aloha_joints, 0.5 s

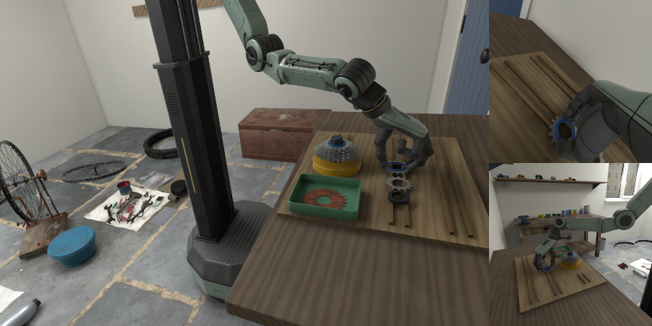R joints 35 31 59 29 -66 -52, 674 -291 889, 0 1 -100, 98 20 0, 46, tips 20 23 149, 31 87 150, 8 88 150, -14 50 70. Torso joints 766. Base. Camera 598 -1046 1298, -38 79 -48, 92 37 -12
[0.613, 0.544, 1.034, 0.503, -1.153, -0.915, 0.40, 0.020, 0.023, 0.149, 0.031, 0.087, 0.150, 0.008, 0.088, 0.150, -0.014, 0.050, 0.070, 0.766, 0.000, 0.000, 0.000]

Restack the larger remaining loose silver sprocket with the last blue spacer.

[0.631, 0.533, 1.216, 0.506, -1.341, -0.902, 0.27, 0.021, 0.040, 0.146, 0.030, 0.078, 0.148, 0.008, 0.078, 0.148, -0.014, 0.051, 0.068, 0.766, 0.000, 0.000, 0.000]
